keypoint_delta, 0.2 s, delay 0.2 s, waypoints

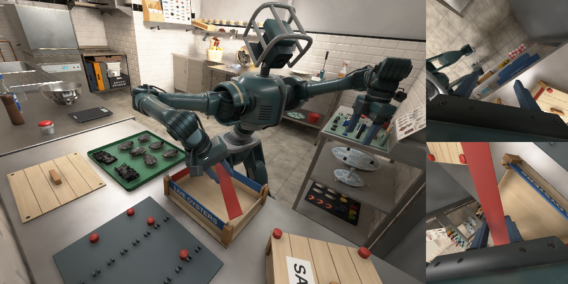R 60 373 439, 57 81 14, -81 58 -10, 35. L 508 268 563, 0 100 0, -3 0 -100, 77. Base. Camera 543, 4 51 86, 100 -8 0

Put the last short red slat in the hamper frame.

R568517525510468532574436537 L491500498545500524456500476 B500500500
